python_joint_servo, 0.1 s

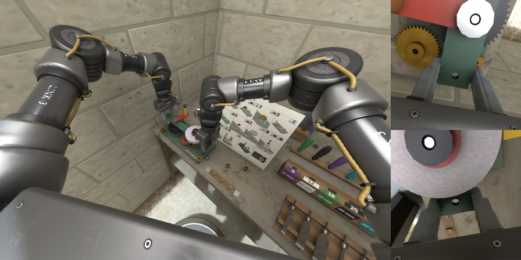R joints 101 -7 -110 89 -69 11 -53, 477 38 114, 0 0 -100, 86 -51 0, 40. L joints 105 23 -129 76 -61 21 -157, 621 278 114, 0 0 -100, -86 51 0, 40. Torso joints 778. Base. Camera 129 18 620, 64 14 -76, 21 -98 0
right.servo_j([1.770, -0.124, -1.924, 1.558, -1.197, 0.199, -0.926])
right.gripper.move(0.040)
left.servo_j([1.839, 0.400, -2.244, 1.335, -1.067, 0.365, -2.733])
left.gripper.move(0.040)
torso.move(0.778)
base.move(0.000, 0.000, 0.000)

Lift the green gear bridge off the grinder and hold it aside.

right.servo_j([1.789, -0.006, -1.906, 1.781, -1.198, 0.144, -0.833])
right.gripper.move(0.030)
left.servo_j([1.855, 0.386, -2.180, 1.482, -1.085, 0.300, -2.587])
left.gripper.move(0.030)
torso.move(0.780)
